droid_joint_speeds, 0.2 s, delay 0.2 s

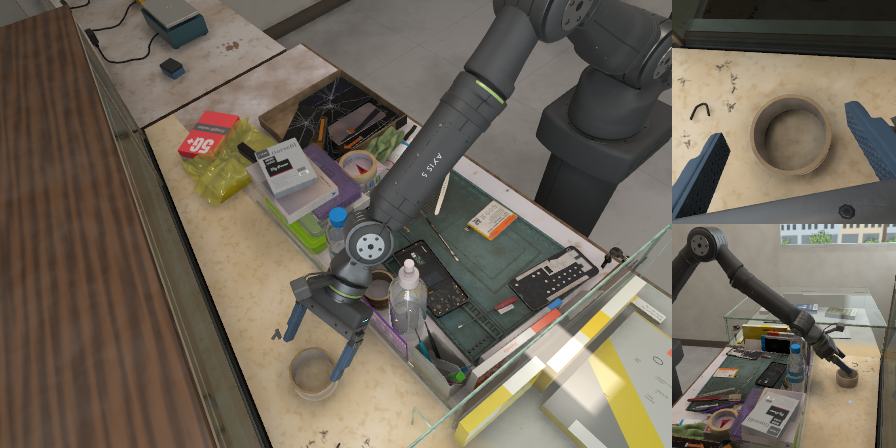R joints 2 59 67 -138 -13 -51, 823 8 848, 70 13 -71, 18 -98 0, 97. Camera 908 310 1603, -30 -52 -80, -78 62 -11

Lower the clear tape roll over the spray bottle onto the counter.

[0.00, 0.14, -0.06, 0.34, 0.03, -0.37, 0.12]
